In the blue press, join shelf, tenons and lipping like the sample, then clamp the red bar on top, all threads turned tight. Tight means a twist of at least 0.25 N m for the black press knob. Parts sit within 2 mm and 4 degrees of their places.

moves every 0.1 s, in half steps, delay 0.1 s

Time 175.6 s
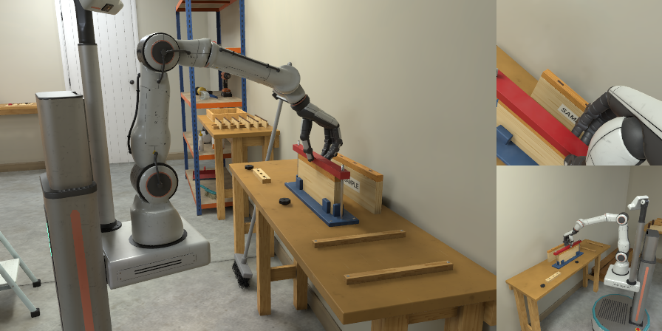C515 R561585613499600500594501533028t522541677i530592678m506589678r482586672l460588655e442498553

R498478500t500499500i500502500m500502500r500503500l500504500
R500468498t500495500i500505500m500507500r500507500l500507500
R500466498t500489500i500511500m500512500r500513500l500515500
R500476498t500485500i500516500m500516500r500518500l500517501
Rt500488500i500513500m500513500r500514500l500516500
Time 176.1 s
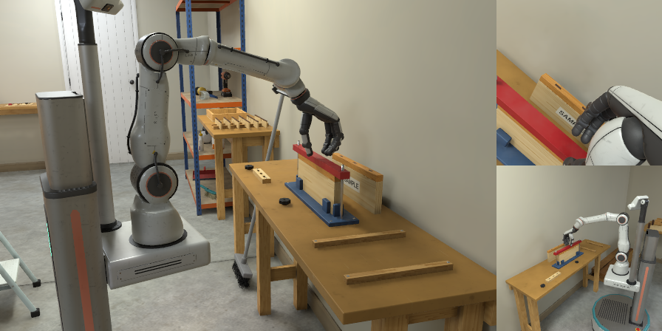C515 R561580613499600500594501533042t521535677i530598678m506597678r482595672l460598655e440498553

Ri500506500r500510500
Rl501504500
Rm500501500
hold
Rt500495501i499506502m500492497r500498500
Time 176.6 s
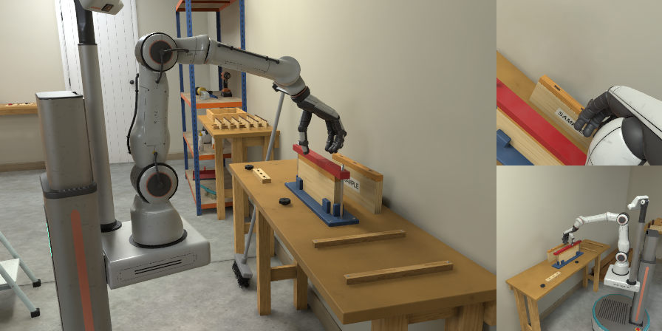C515 R561579613499600500594501533066t521523677i530610678m506610678r482611672l461614655e440498553

Rt500483502i496516503m501474481r501479491l501491500
Rt500472501i493529501m502457456r502456467l506461486
Rt500471498i493526497m502465443r503450434l509442456
Rt500478496i495520495m502481455r503472438l507456436
Ri498509497m501494477r501491463
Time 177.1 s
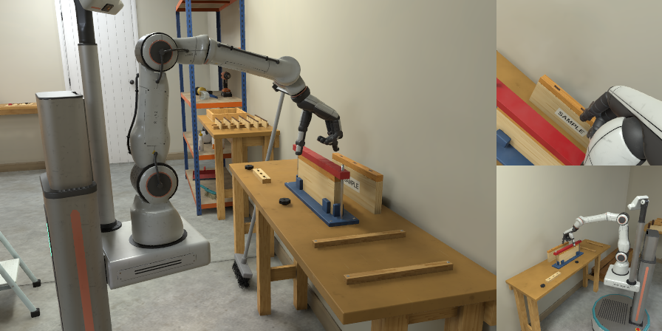C515 R561579613499600500594501533089t521492677i523639679m508565624r485558621l469561626e440498553

Rm501498494r501500489l500499477
Rm500499493r500500497l501500495
Rm500500494r500500497l501500497
Rr500500497l501500497
R500496500t500508502i500498501r500500496l500501496
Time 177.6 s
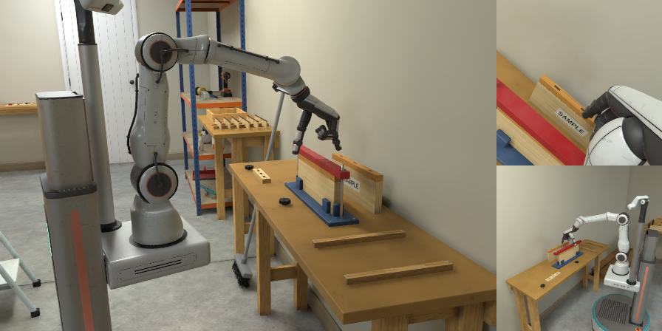C515 R561579613499600500594501533100t521484675i522648676m508562606r486557597l470554588e440498553

R502474502500502498500t500513502i500493502l500501497
R503448506t500516501i500489501
R483428508500504500500t500512500i500488501
R459428508500504500500t500510500i500488500
R434468503500504500500t500511500i500488500
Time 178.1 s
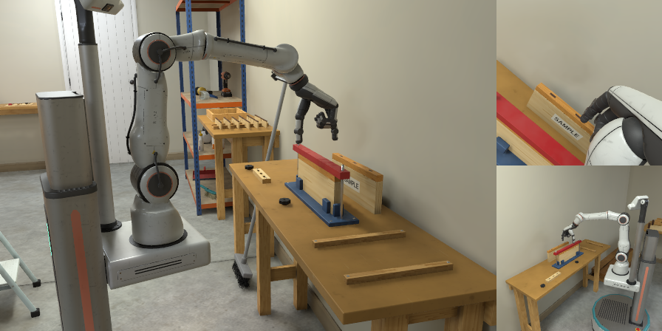C515 R559567614500600500595500531075t521502677i522635678m508562606r486557594l470555585e439498552

R417518497500506500500t500513500i500488500
R416554493500506500500t500511500i500489500
R426568490500504502500t500510500i500488500
R436578487500504502500t500509500i500488500
R441584484500504502500t500505500i500494500m500500499r500501499l500500499
